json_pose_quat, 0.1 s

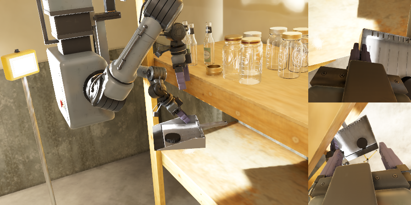R 389 -148 577, 11 -8 -99, -63 -77 0, 94. L 478 6 327, 57 -28 -77, -39 -92 4, 7. Base. Camera -239 -1264 1004, 37 85 -37, 90 -43 -8
{"right": {"position": [0.389, -0.148, 0.577], "rotation": [0.021, 0.939, -0.336, 0.065], "gripper": 0.094}, "left": {"position": [0.478, 0.006, 0.327], "rotation": [0.084, 0.923, -0.183, 0.328], "gripper": 0.007}, "base": [0.000, 0.000, 0.000]}

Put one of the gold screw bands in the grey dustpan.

{"right": {"position": [0.424, -0.161, 0.611], "rotation": [0.030, 0.927, -0.364, 0.080]}, "left": {"rotation": [0.088, 0.924, -0.181, 0.326], "gripper": 0.000}}
